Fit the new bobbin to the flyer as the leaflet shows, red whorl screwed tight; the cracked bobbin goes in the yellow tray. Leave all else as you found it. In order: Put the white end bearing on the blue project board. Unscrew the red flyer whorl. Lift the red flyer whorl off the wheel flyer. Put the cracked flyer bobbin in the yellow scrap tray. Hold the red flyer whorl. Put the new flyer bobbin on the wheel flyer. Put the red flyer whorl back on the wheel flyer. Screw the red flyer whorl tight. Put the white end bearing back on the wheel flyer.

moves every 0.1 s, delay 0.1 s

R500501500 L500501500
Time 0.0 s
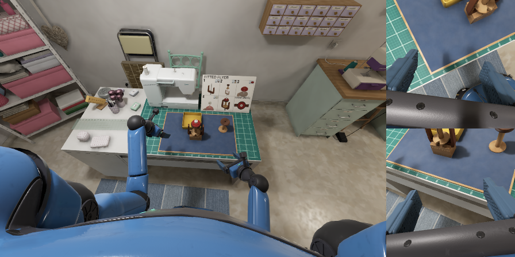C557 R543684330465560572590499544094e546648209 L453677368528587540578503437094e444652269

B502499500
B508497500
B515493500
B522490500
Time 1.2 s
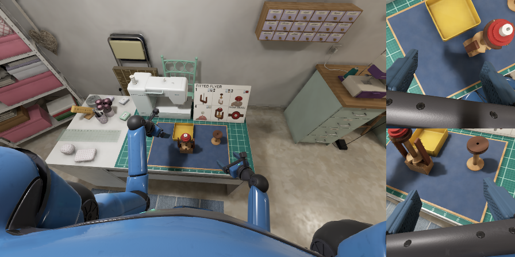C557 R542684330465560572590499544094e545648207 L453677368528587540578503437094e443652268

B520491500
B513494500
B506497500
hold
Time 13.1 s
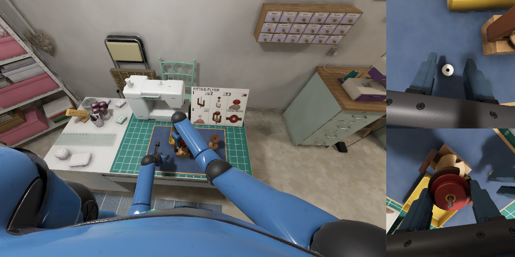C557 R481696360500600500438500422056e522630292 L450726351516584552595500470042e447653245

R500501500500446500500
R500501500500446500500
R500501500500446500500
R500501500500446500500
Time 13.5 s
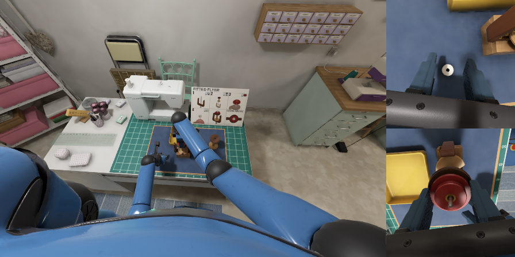C557 R481696360500600500516500401056e522630292 L450726351516584552595500470042e447653245

R500501500500445500500
R500501500500446500500
R500501500500446500500
R500501500500446500500
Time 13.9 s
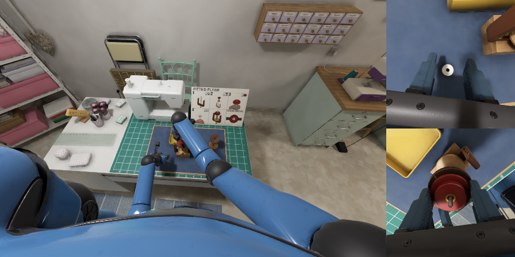C557 R481696360500600500584500445056e522630292 L450726351516584552595500470042e447653245

R500501500500446500500
R500501500500449500500
R500501500500469500500
R500501500500490500500
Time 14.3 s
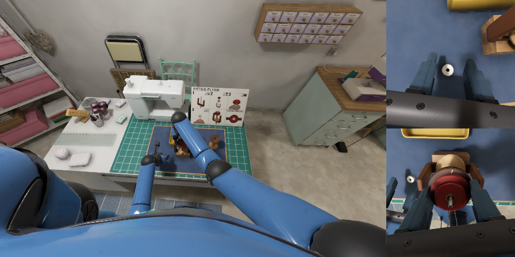C557 R481696360500600500597500524056e522630292 L450726351516584552595500470042e447653245

hold
hold
R500501500500500500510
hold
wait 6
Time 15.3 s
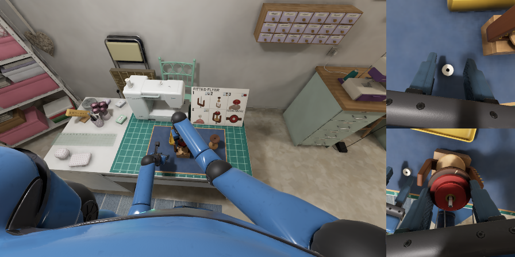C557 R481696360500600500595500532056e522630292 L450726351516584552595500470042e447653245

hold
hold
R500501500500512500500
R500501500500535500500
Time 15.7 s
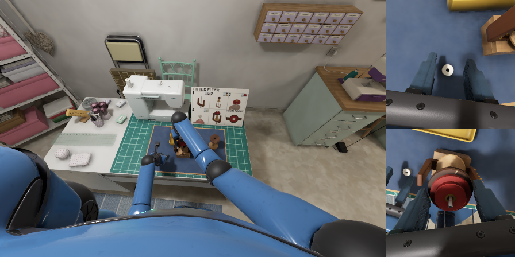C557 R481696360500600500595500530066e522630292 L450726351516584552595500470042e447653245

R500501500500550500500
R500501500500553500500
R500501500500554500500
R500501500500554500500
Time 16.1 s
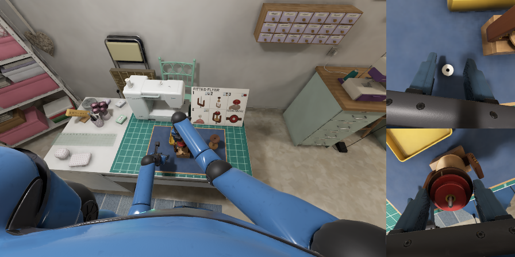C557 R481696360500600500591500458066e522630292 L450726351516584552595500470042e447653245

R500501500499554500500
R500501500499554500500
R500501500500554499500
R500502500500554499500
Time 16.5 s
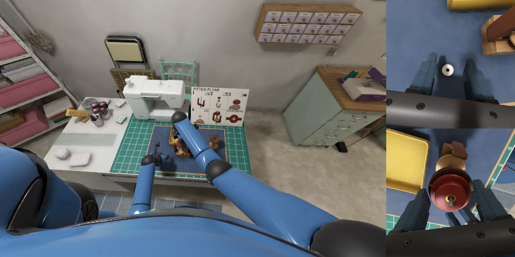C557 R481696360500600499539500408066e522630292 L450726351516584552595500470042e447653245

R499501500500554500500
R500501500500554500500
R500501500500554500500
R500501500500554500500
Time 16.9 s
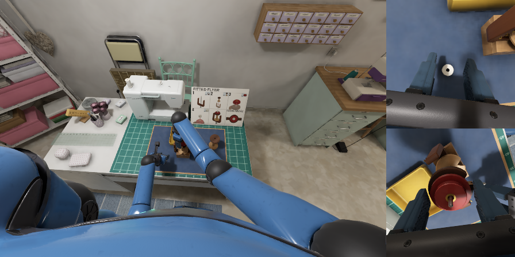C557 R481696360500600500449500414066e522630292 L450726351516584552595500470042e447653245

R500501500500554500500
R500501500500554500500
R500501500500554500500
R500501500500554500500
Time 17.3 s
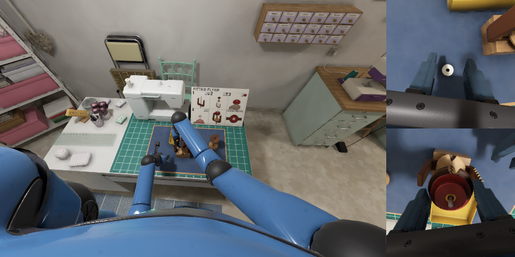C557 R481696360500600500402500480066e522630292 L450726351516584552595500470042e447653245

R500501500500554500500
R500501500500554500500
R500501500500554500500
R500501500500554500500
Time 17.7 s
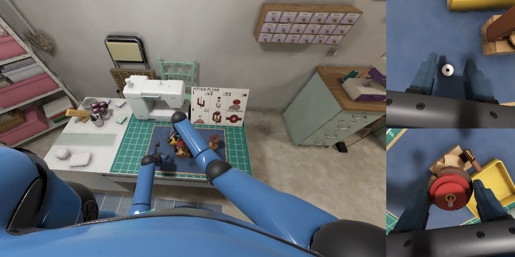C557 R481696360500600500420500559066e522630292 L450726351516584552595500470042e447653245

R500501500500554500500
R500501500500554500500
R500501500500542500460
R500501500500521500460
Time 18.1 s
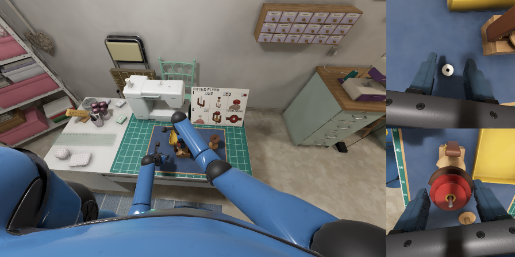C557 R481696360500600500487500599066e522630292 L450726351516584552595500470042e447653245

R499502500500506500460
hold
R500501500500500500490
R500501500500500500490
R500501501500500500490
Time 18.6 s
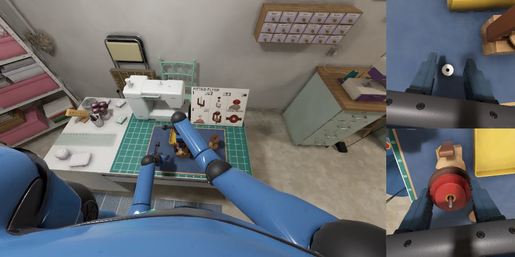C557 R481696360500600500499500600057e522630292 L450726351516584552595500470042e447653245

hold
hold
R500501500
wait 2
R500501500500476500500
R500501500500453500500
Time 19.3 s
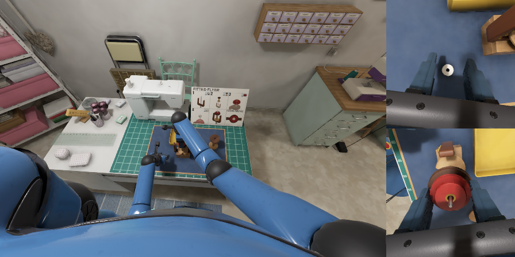C557 R481696360500600500499500600057e522630292 L450726351516584552595500470042e447653245

R500501500500447500500
R500501500500446501500
R500501500500446501500
R500501500500446500500
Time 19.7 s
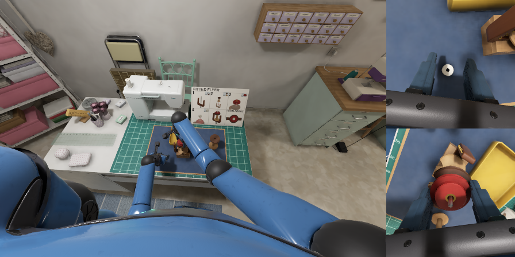C557 R481696360500600500429500571057e522630292 L450726351516584552595500470042e447653245

R500501500500446500500
R500501500500446500500
R500501500500445500500
R500501500500445500500
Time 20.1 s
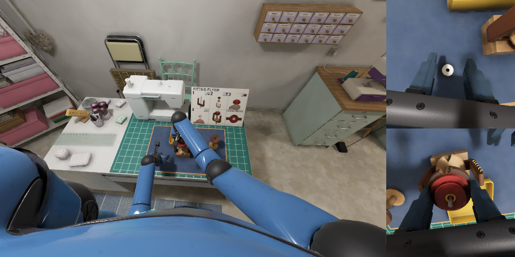C557 R481696360500600499400500495057e522630292 L450726351516584552595500470042e447653245

R500501500500446501500
R500501500500446501500
R499501500500446500500
R499501500500446500500
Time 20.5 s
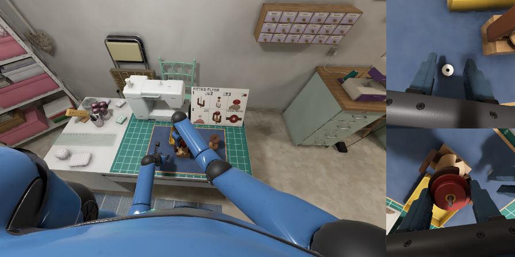C557 R481696360500600500437499422057e522630292 L450726351516584552595500470042e447653245

R500501500500445500500
R500501500500445500500
R500501500500446500500
R500501500500446500500
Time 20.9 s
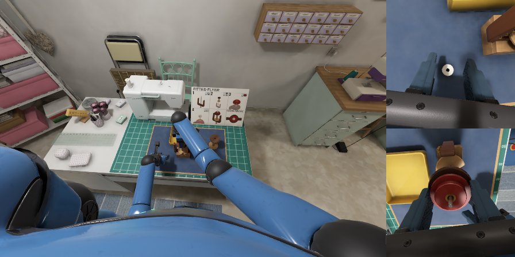C557 R481696360500600500516500401057e522630292 L450726351516584552595500470042e447653245

R500501500500446500500
R500501500500446500500
R500501500500446500500
R500501500500445500500
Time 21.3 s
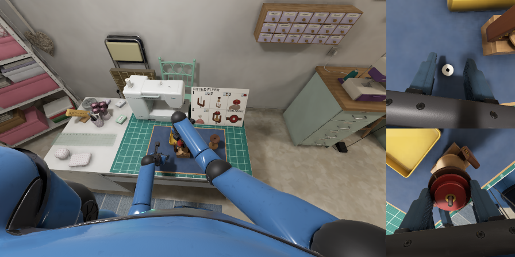C557 R481696360500600500584500445057e522630292 L450726351516584552595500470042e447653245

R500501500500445500500
R500501500500450500500
R500501500500469500500
hold
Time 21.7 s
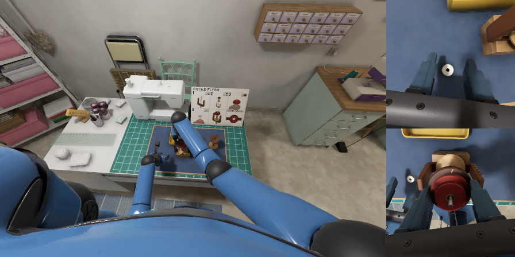C557 R481696360500600500597500523057e522630292 L450726351516584552595500470042e447653245

hold
R500501500500500500500
hold
R500501500500500500510
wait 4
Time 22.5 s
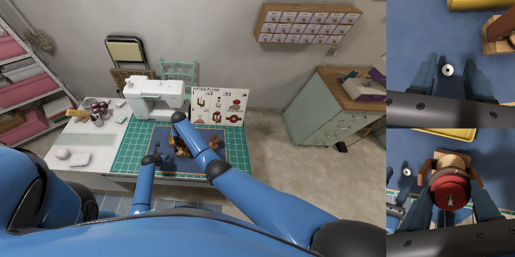C557 R481696360500600500595500532057e522630292 L450726351516584552595500470042e447653245

hold
R500501500500504500500
R500501500500523500500
R500501500500543500500
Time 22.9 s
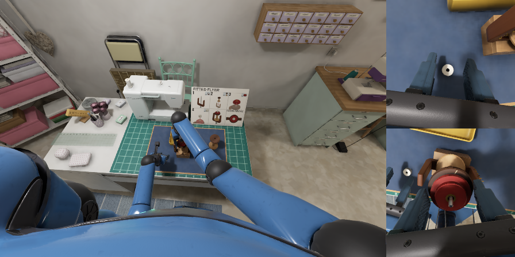C557 R481696360500600500595500530067e522630292 L450726351516584552595500470042e447653245

R500501500500552500500
R500501500500554500500
R500502500500554500500
R500502500500554500500
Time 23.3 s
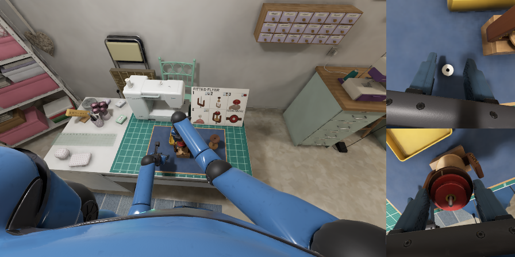C557 R481696360500600500591500458067e522630292 L450726351516584552595500470042e447653245

R500501500500554500500
R500501500500555500500
R500501500500554500500
R500501500499554500500
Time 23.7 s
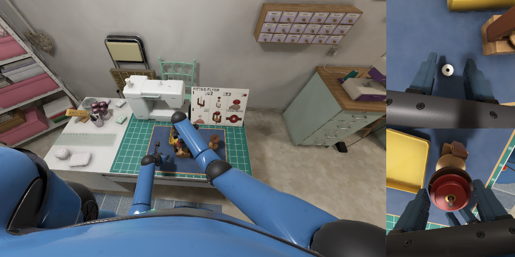C557 R481696360500600500529500404067e522630292 L450726351516584552595500470042e447653245

R500501500499554500500
R500501501500554499500
R500501500500554499500
R500501500500554500500
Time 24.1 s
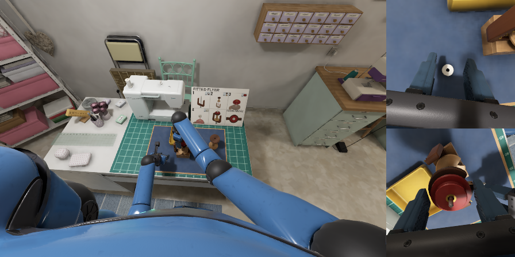C557 R481696360500600500449500414067e522630292 L450726351516584552595500470042e447653245

R500501500500554500500
R500501500500554500500
R500501500500554500500
R500501500500554500500
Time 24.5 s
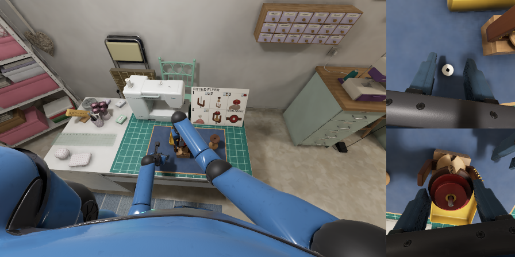C557 R481696360500600500402500480067e522630292 L450726351516584552595500470042e447653245

R500501500500554500500
R500501500500554500500
R500501500500554500500
R500501500500554500500
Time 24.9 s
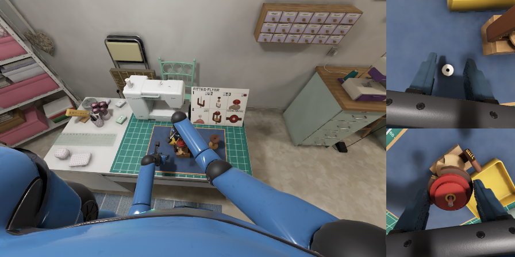C557 R481696360500600500419500559067e522630292 L450726351516584552595500470042e447653245

R500501500500554500500
R500501500500551500460
R500501500500532500460
R500501500500511500460
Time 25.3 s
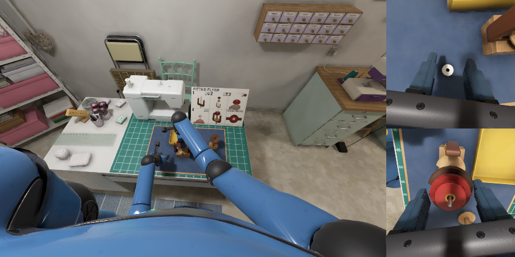C557 R481696360500600500479500598067e522630292 L450726351516584552595500470042e447653245

R500501500500502500460
R500501500500500500490
R500501500500500500490
R500501500500500500490
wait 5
R499501500500477500500
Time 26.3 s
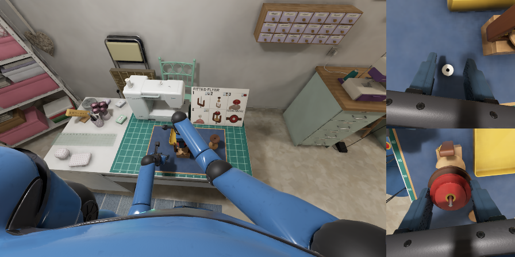C557 R481696360500600500498500600057e522630292 L450726351516584552595500470042e447653245

R499501500500453500500
R500501500500446500500
R500501500500446500500
R500501500500446500500
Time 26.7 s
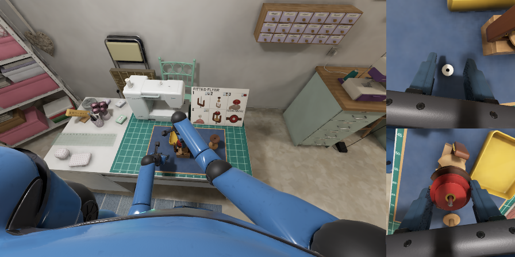C557 R481696360500600500445500584057e522630292 L450726351516584552595500470042e447653245

R500501500500446500500
R500501500500446500500
R500501500500446500500
R500501500500446500500
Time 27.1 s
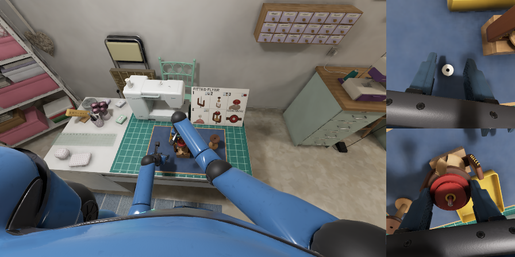C557 R481696360500600500401500516057e522630292 L450726351516584552595500470042e447653245

R500501500500445500500
R500501500500445500500
R500501500500446500500
R500501500500446500500
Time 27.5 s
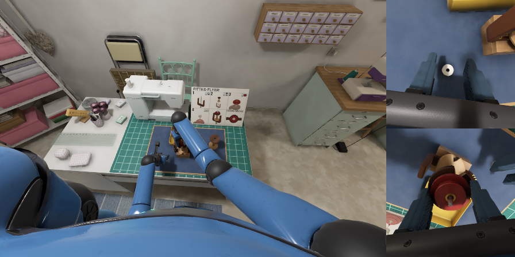C557 R481696360500600500423500437057e522630292 L450726351516584552595500470042e447653245

R500501500500446500500
R500501500500446500500
R500501500500446500500
R500501500500446500500
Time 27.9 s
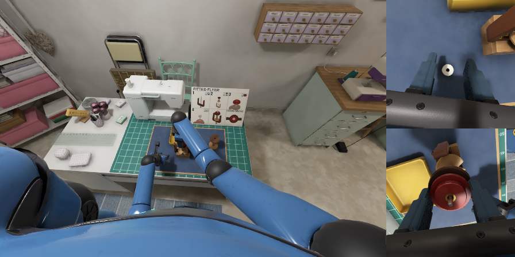C557 R481695360500600500495500400057e522630292 L450726351516584552595500470042e447653245

R500501500500446500500
R500501500500445500500
R500501500500445500500
R500501500500446500500
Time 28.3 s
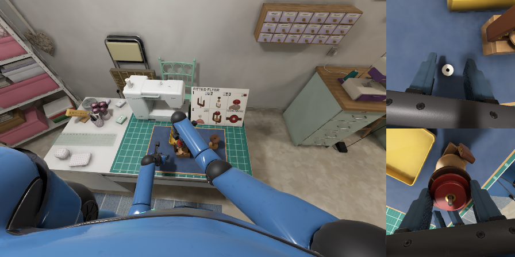C557 R481695360500600500571500429057e522630292 L450726351516584552595500470042e447653245

R500501500500446500500
R500501500500446500500
R500501500500450500500
R500501500500469500500
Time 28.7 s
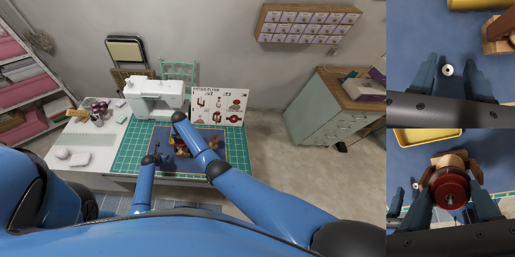C557 R481695360500600500600500505057e522630292 L450726351516584552595500470042e447653245

R500501500500489500500
hold
hold
R500501500500501500510
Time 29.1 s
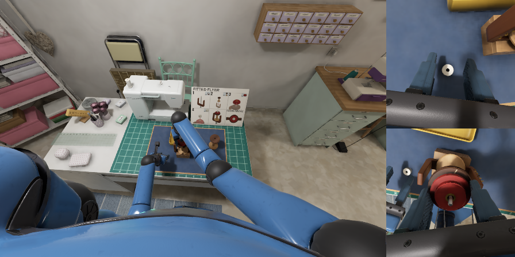C557 R481695360500600500595500533057e522630292 L450726351516584552595500470042e447653245

R500501500500500500509
hold
hold
hold
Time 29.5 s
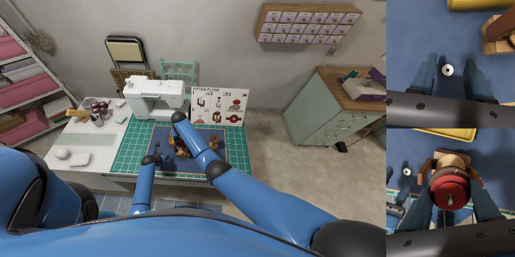C557 R481695360500600500595500533057e522630292 L450726351516584552595500470042e447653245

hold
R500501501500504500500
R500501501500524500500
R500501500500544500500
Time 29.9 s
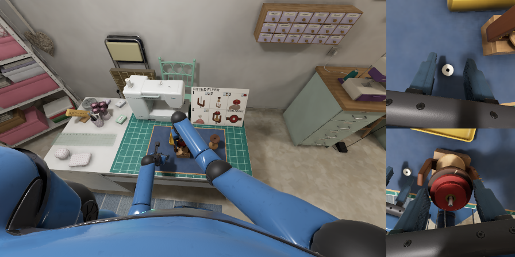C557 R481695360500600500595500530066e522630292 L450726351516584552595500470042e447653245

R500502500500552500500
R500502500500554500500
R500501500500554500500
R500501500500554500500
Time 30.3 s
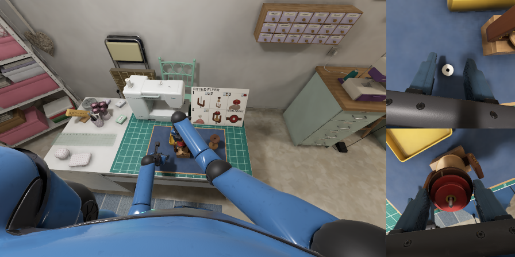C557 R481696360500600500591500458066e522630292 L450726351516584552595500470042e447653245

R500501500500554500500
R500501500499554500500
R500501499499554500500
R500501500500554500500
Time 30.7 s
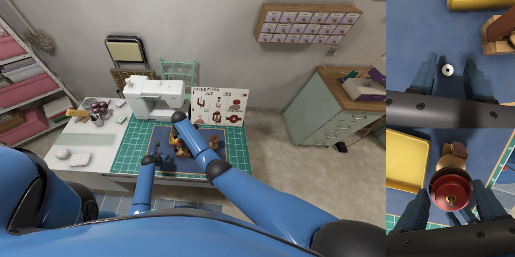C557 R481695360500600500529500404066e522630292 L450726351516584552595500470042e447653245

R500501500500554500500
R500501500500554500500
R500501500500554499500
R500501500500554499500
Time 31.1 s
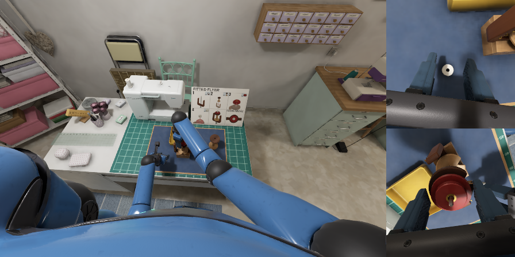C557 R481695360499600500449499414066e522630292 L450726351516584552595500470042e447653245

R500501500500554500500
R500501500500554500500
R500501500500554500500
R500501500500554500500
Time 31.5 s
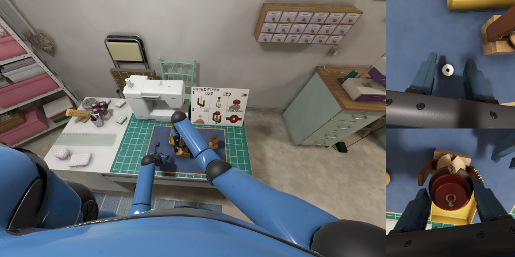C557 R481695360500600500402500480066e522630292 L450726351516584552595500470042e447653245

R500501500500555500500
R500501500500554500500
R500501500500554500500
R500501500500554500500
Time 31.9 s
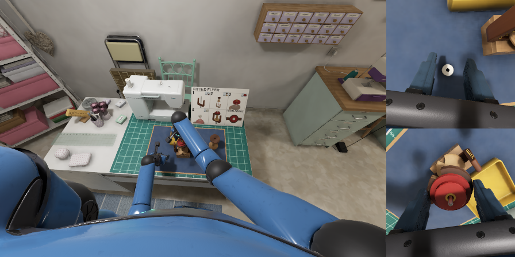C557 R481695360500600500414500551066e522630292 L450726351516584552595500470042e447653245

R500501500500554500500
R500501500500550500460
R500501500500532500460
R500501500500512500460
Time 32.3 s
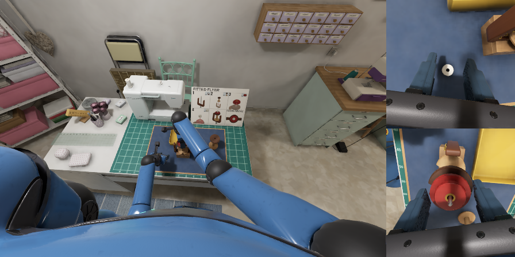C557 R481695360500600500488500599066e522630292 L450726351516584552595500470042e447653245

R499501500500502500460
R499502500500500500490
R500502500500500500490
R500502500500500500490
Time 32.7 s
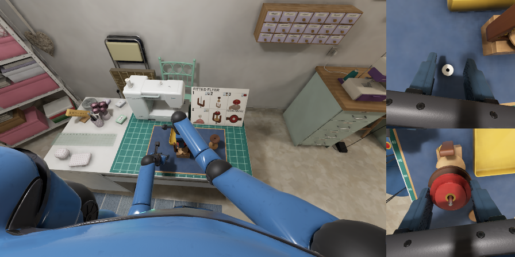C557 R481695360500600500499500600057e522630292 L450726351516584552595500470042e447653245

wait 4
R500501500500476500500
R500501500500453500500
R500501500500447500500
R500501500500446501500
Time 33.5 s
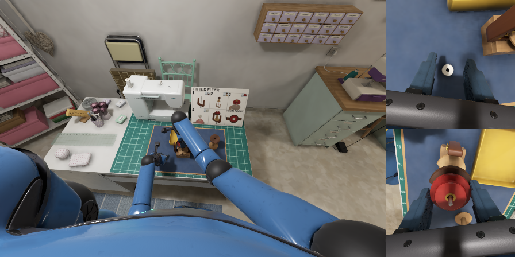C557 R481695360500600500464500593057e522630292 L450726351516584552595500470042e447653245

R500501500500446501500
R500501500500446500500
R500501500501445500500
R500501500500446500500
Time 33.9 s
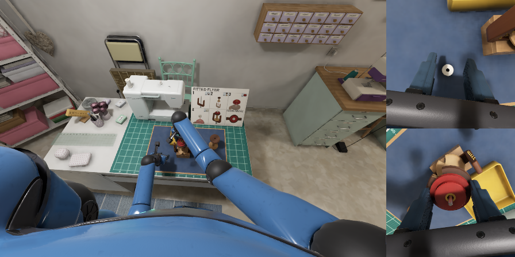C557 R481695360500600499407500536057e522630292 L450726351516584552595500470042e447653245

R500501500500446500500
R500501500500446500500
R500501500500446500500
R500501500500445500500
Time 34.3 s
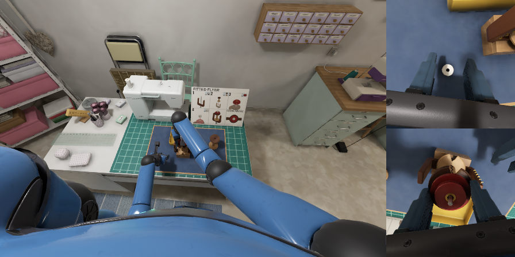C557 R481695360500600500411500455057e522630292 L450726351516584552595500470042e447653245

R500501500500445500500
R500501500500446500500
R500501500500446500500
R500501500500446500500
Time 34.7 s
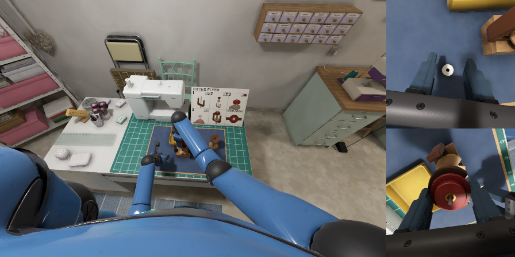C557 R481695360500600500474500403057e522630292 L450726351516584552595500470042e447653245

R500501500500446500500
R500501500500446500500
R500501500500446500500
R500501500500446500500
